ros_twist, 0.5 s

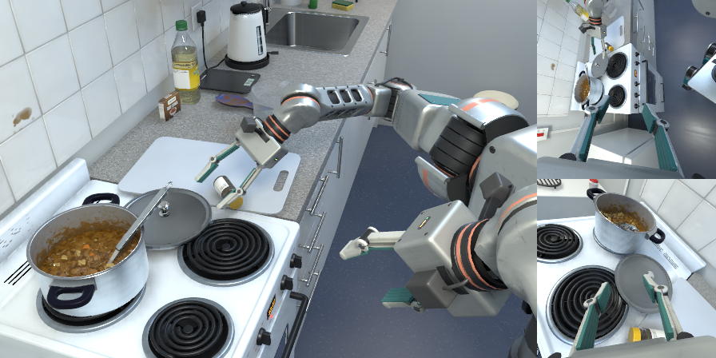R 457 -588 134, 75 -11 -66, 27 -85 45, 68. L 436 -57 344, 5 -69 -72, -42 64 -64, 68. Camera 756 296 807, -36 -74 -57, -90 44 0

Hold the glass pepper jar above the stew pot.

right_twist: {linear: {x: -0.059, y: -0.064, z: -0.022}, angular: {x: -0.70, y: 0.78, z: 0.48}}
right_gripper: {position: 0.068}
left_twist: {linear: {x: 0.000, y: 0.000, z: 0.000}, angular: {x: 0.00, y: 0.00, z: 0.00}}
left_gripper: {position: 0.068}
